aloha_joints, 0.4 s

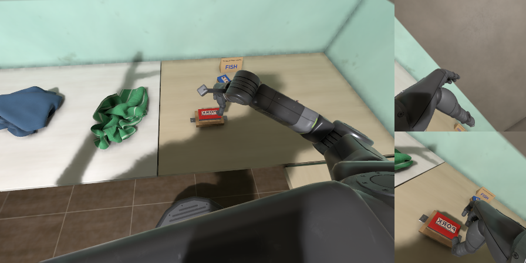R joints 37 45 -44 121 27 -86 62, 458 -196 887, 2 8 -100, 99 -15 1, 37, tips 15 11 114, 15 83 114, 6 43 74, -9 40 66, -22 39 59. L joints 14 47 30 135 77 -52 89, 399 270 1281, 40 -91 8, -91 -40 -11, 96, tips 15 12 123, 21 -106 124, 4 -106 125, -13 -107 122, -28 -104 102. Torso joints 309. Base. Head -14 57. Camera 72 -16 1385, 50 -13 -86, -25 -97 1
[0.250, 0.821, 0.527, 2.348, 1.350, -0.899, 1.557, 1.00, 0.015, 0.012, 0.123, 0.021, -0.106, 0.124, 0.004, -0.106, 0.125, -0.013, -0.107, 0.122, -0.028, -0.104, 0.102, 0.637, 0.779, -0.770, 2.103, 0.479, -1.497, 1.077, 0.38, 0.015, 0.011, 0.114, 0.015, 0.083, 0.114, 0.006, 0.043, 0.074, -0.009, 0.040, 0.066, -0.022, 0.039, 0.059, 0.309, 0.000, 0.000, 0.000, -0.250, 1.000]

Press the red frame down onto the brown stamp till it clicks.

[0.253, 0.823, 0.527, 2.348, 1.351, -0.900, 1.559, 1.00, 0.015, 0.012, 0.123, 0.021, -0.106, 0.124, 0.004, -0.106, 0.125, -0.013, -0.107, 0.122, -0.028, -0.104, 0.102, 0.435, 1.145, -0.483, 2.134, 0.896, -1.082, 1.043, 0.39, 0.015, 0.011, 0.114, 0.015, 0.083, 0.114, 0.006, 0.043, 0.074, -0.010, 0.040, 0.066, -0.021, 0.039, 0.059, 0.308, 0.000, 0.000, 0.000, -0.253, 1.000]
